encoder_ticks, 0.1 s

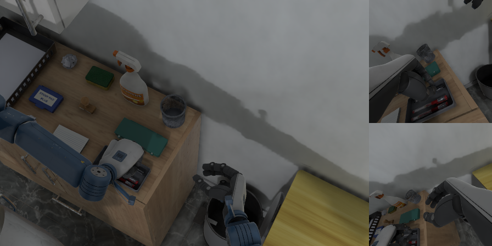R joints -7 78 -22 125 63 -16 88, 576 -274 982, 11 89 -44, 92 -26 -30, 24, tips 21 44 177, 34 90 178, 9 89 178, -14 57 94, -30 55 84. L joints 48 24 -92 122 1 -100 93, 539 -38 847, 17 1 -99, -98 -3 -17, 0, tips 22 -53 176, 23 -78 177, 9 -62 104, -14 -57 92, -30 -56 83. Torso joints 456. Camera 110 -457 2382, 38 21 -90, 48 -88 0
1970,2940,1800,3473,2768,1864,3049,24,21,44,177,34,90,178,9,89,178,-14,57,94,-30,55,84,2598,2321,1003,3441,2056,914,3107,0,22,-53,176,23,-78,177,9,-62,104,-14,-57,92,-30,-56,83,456

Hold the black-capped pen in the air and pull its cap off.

1969,2940,1800,3474,2768,1864,3049,24,21,43,177,34,89,178,9,89,178,-14,57,94,-30,55,84,2597,2317,1009,3437,2069,915,3104,0,22,-55,175,23,-76,176,9,-62,99,-14,-57,89,-29,-55,80,456
